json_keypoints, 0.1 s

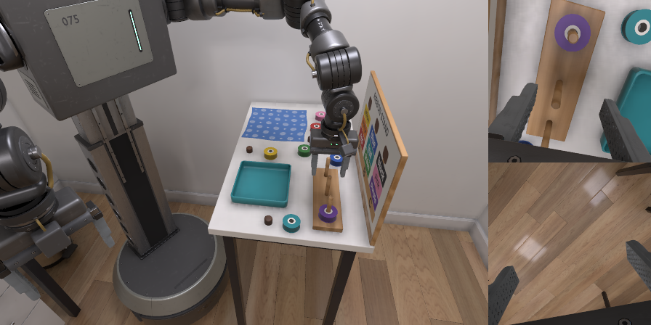R 484 -316 1048, 0 0 -100, 0 100 0, 110. L 617 270 920, 0 0 -100, -83 -56 0, 64. Base. Camera 878 -301 1451, -55 54 -63, 73 68 -6
{"right": {"points": [484.3, -316.0, 1167.7, 484.2, -380.9, 1047.7, 484.2, -250.9, 1047.8]}, "left": {"points": [616.4, 270.0, 1040.5, 581.9, 246.5, 920.3, 652.0, 293.3, 920.6]}, "base": [0.0, 0.0, 0.000]}

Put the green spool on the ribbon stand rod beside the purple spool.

{"right": {"points": [484.1, -315.4, 1167.9, 484.1, -380.5, 1048.0, 484.1, -250.5, 1047.9]}, "left": {"points": [581.0, 307.8, 1038.1, 546.8, 283.1, 918.1, 615.7, 331.7, 918.1]}, "base": [0.2, 0.0, 0.000]}
